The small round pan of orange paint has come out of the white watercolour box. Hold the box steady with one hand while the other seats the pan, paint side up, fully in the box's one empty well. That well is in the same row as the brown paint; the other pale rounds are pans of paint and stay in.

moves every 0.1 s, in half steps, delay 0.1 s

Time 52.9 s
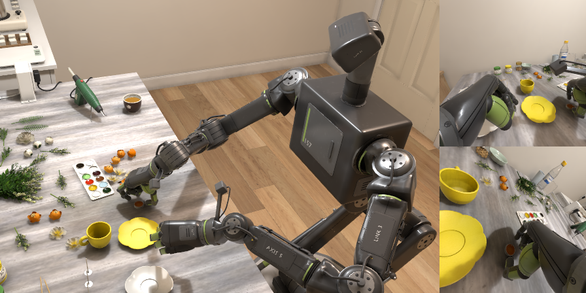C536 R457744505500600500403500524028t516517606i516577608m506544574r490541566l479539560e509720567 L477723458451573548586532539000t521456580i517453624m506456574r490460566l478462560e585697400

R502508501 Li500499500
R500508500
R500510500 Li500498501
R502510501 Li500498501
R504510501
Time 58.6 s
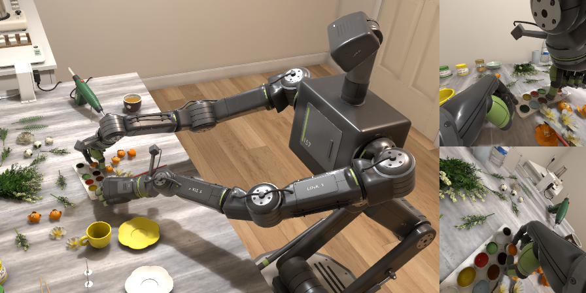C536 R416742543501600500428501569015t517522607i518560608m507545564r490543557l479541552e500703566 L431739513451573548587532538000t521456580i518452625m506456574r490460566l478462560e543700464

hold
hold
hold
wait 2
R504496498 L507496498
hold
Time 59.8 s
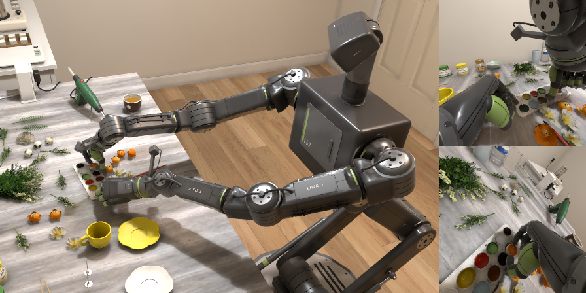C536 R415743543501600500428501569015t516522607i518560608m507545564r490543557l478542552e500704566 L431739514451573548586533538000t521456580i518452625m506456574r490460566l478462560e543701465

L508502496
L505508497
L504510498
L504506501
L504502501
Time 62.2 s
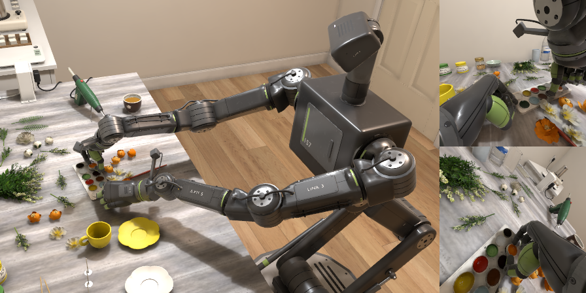C536 R414744544501600500428501569015t516522607i518560608m507545564r490543557l478542552e499703565 L431742513451572549586533538000t521456580i517451625m506456574r490460566l478462560e544702466

R502508501
R503498500
R503496500
hold
hold
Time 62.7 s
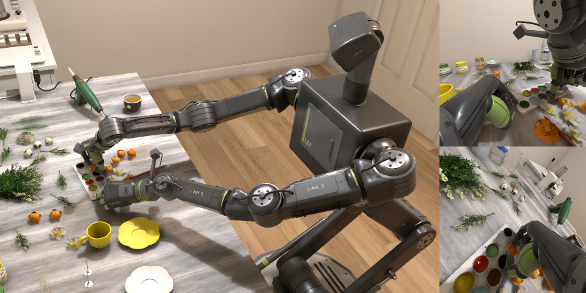C536 R414745544500600500428500569015t516522607i518560608m507545564r490543557l478542552e500703565 L431742513451572549586533538000t521456580i517452625m506456574r490460566l478462560e544702466

hold
hold
hold
Rt500501499
Rt500501500i500498499 L504502498
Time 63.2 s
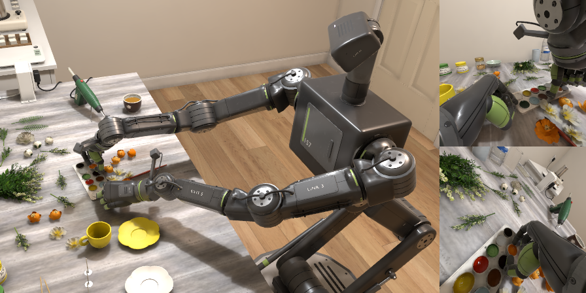C536 R414745544501600500428501569015t516522607i518560608m507545564r490543557l478542552e500703565 L431742513451572549586533538000t521456580i517452625m506456574r490460566l478462560e544702466

Rt500499500i500501500
Rt500497500i500503500
Rt499495500i500505500
Rt498491504i498516499m500499504r500498503l500498502
Rt499495501i498513499m500500506r500499504l500499503
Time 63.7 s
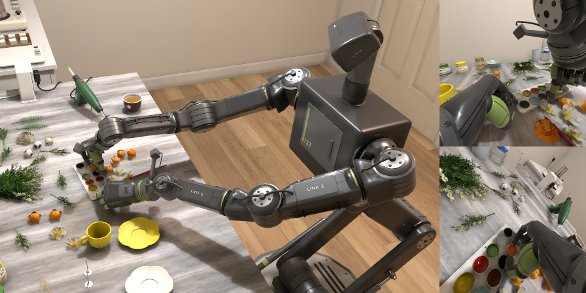C536 R414745544501600500428501569020t516519607i518562608m507545564r490543557l478542552e500703565 L431742513451572549586533538000t521456580i517452625m506456574r490460566l478462560e544702465

Rt499500499m500500506r500500504l501497504
Ri500502500m500500506r500500504l501498503
R505496494t500503498r500500503l501499503
R508488491t501502499m500499503
Rt502502500r500500502
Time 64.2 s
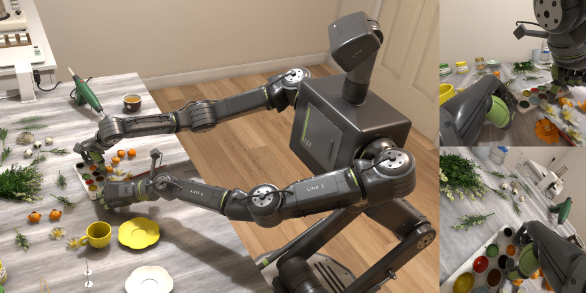C536 R414745544501600500428501569028t515517607i517575607m507544573r490541563l479538557e500703565 L431742513451572549586533538000t521456580i517452625m506456574r490460566l478462560e544702465

R504494498l500500501
Rl500500501
R503496500t500501500r500499501l500500501
Rt500504500i500495500r500499501
Rt501512500i501488500 Li500501499
Rt501511500i501488500
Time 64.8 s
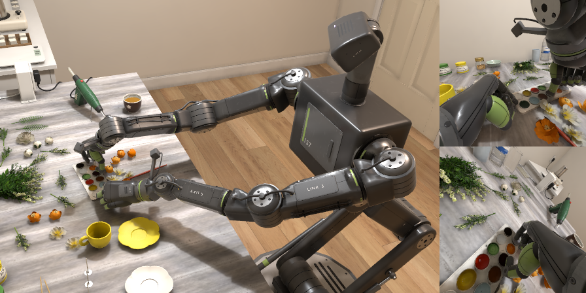C536 R415743543501600500428501569022t517521607i517573608m507543574r490541566l479539559e500704565 L431742513451572549586533538000t521456580i517452625m506456574r490460566l478462560e544702465

Ri501489500 Li500503499
Rt500505500i500495500 Li499498501
Rt500504500i500497500
Rt500501500 Li500502499
Rt500496499i501496499m500500499r500500499l500501499 L503500497
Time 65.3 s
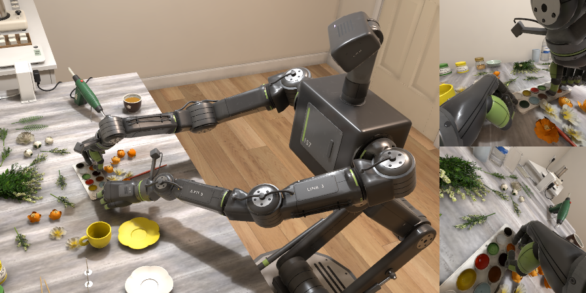C536 R415743543501600500428501569004t517533607i518560608m507543574r490541566l479539559e500704565 L432742513451572549586533538000t521456580i517451625m506456574r490460566l478462560e544702465

Rt500502500i500499500m500500501r500500501l500500501 L503502497
Rt500501499i500498499m499500500r499500500l501500500 Li500501499
Rt500502500i500501500m500500501r500500501l500500501
Ri500499500 Li500499500
Rt500502499i500497499m500500498r500500498l500501498 Li500503499
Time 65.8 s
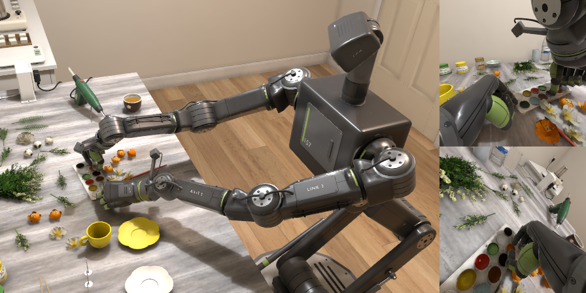C536 R415743543501600500428501569003t517533606i518559607m506543574r490541566l479539560e500704565 L431742513451572548586533538000t521456580i517451624m506456574r490460566l478462560e544702466

R503500500t500501500i500499500m500501500r500499500l501500500 Li500504499
R503502500t500501500i500501500 Li501505498
R503504500r500500501 Li500502499
R503504500i500502501m500500501 Li501504498
R503504500
R503504500
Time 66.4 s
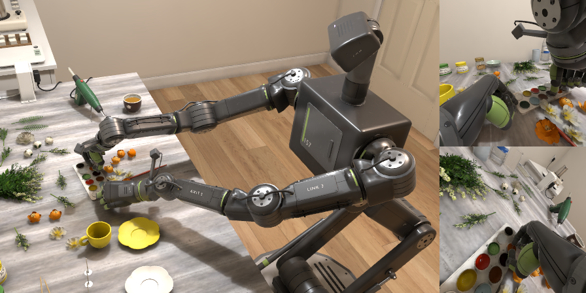C536 R415745543501600500428501569002t517534606i518559607m506544574r490540566l479539560e500704565 L431742513451572548586533538000t521456580i517453624m506456574r490460566l478462560e544702466

R503504500 Li501508497
R503496500 Li500505498
Ri499501501 Li501509496
Li501508497
R503498500 Li502508497
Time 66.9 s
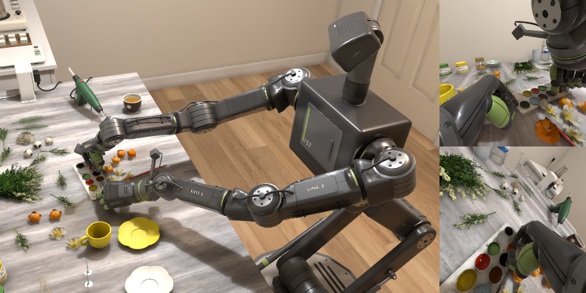C536 R415745543500600500428500569002t517534606i518559608m506544574r490540566l479539560e500704565 L431742513451572548586533538000t521456580i518457622m506456574r490460566l478462560e544702466

Li501506497
Li502507496
hold
R503494500 L503496500i500502499
R503482500 L503488500i500499500
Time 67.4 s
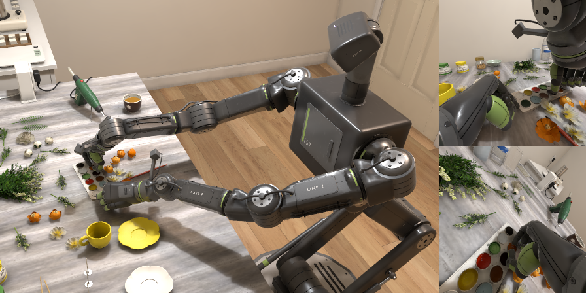C536 R415745543501600500428500569002t517534606i518559608m506544574r490540566l479539560e500704565 L431743513451573548586533538000t521457580i520464619m506456574r490460566l478462560e544702466

R504466501500500503500 L504478498
R509450505498500506500 L508464496i499497502
R514442508498500512500t500493500i499507499 L511454496i498490505
R517446508497500520500t499483502i498518500 L515448491e496474461
R520454511495500529500t497480509i497525511 L520446488e495468452
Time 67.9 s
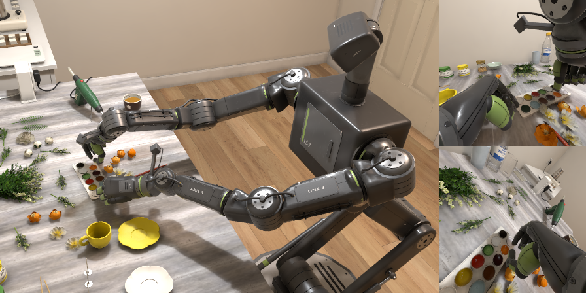C536 R416736545496600499428498569004t517533606i518561608m506544574r490540566l479539560e500704569 L432736513451573548586533539000t521456580i518458622m506456574r490460566l478462560e543701461

R521460512494500533500t498484511 L527448483i500498501e500472446
R524462514495500535500t498488509 L532452482e506482448
R526464516495500535500t499493504 L535456479i500498501e511486448
R526466518495500535500 L536458478502502501500e510484449
R528468520494500533500 L539462477
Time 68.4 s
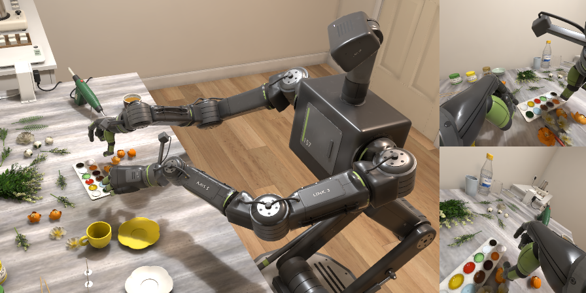C536 R420725548467594494431480570041t515509618i515586619m506544574r490540566l479539560e506712584 L439724508451573548586533539000t521456580i518453624m506456574r490460566l478462560e544695446

R529470518494500533500t501499500 L540464476
R531472519497500533500 L541468474500500500500
R529474521497500533500 L541468474
R525478517496498527500 L535474479
R520484511497498520500 L525480484
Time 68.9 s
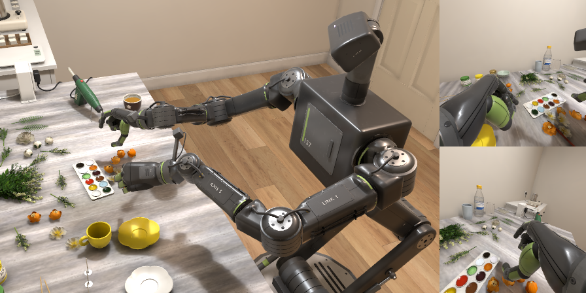C536 R427717554439579490440463571042t515507618i515586619m506544574r490540566l479539560e514718598 L449715502451572549586533539000t521456580i518453624m506456574r490460566l478462560e549692433

R511490506498500512500e509498518 L515490491
hold
hold
L503498500
R503496500
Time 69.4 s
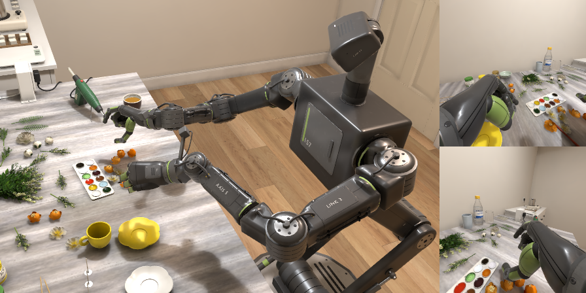C536 R429715555432572489444459572042t515507618i515586619m506544574r490540566l479539560e517718602 L452713500451572549586533538000t521456580i518453624m506456574r490460566l478462560e550691430

hold
hold
hold
hold
hold
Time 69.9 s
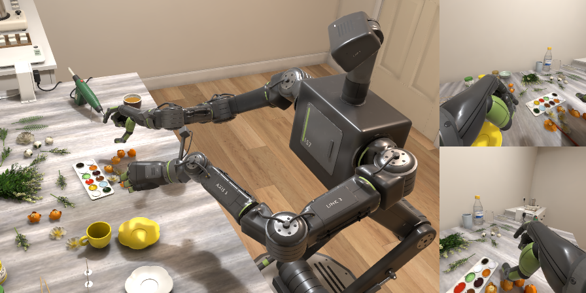C536 R429715555432572489444459572042t515507618i515586619m506544574r490540566l479539560e517718602 L453713500451572549586533538000t521456580i518453624m506456574r490460566l478462560e550691430

hold
hold
hold
hold
hold
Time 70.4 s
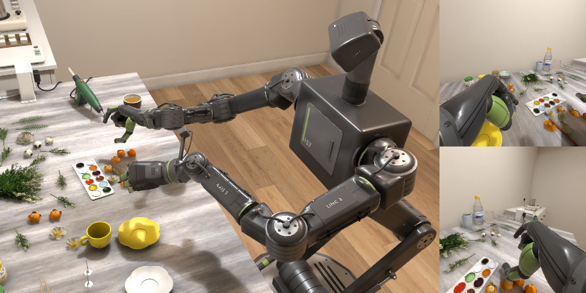C536 R429715555432572489444459572042t515507618i515586619m506544574r490540566l479539560e517718602 L453713500451572549586533538000t521456580i518453624m506456574r490460566l478462560e550691430

done
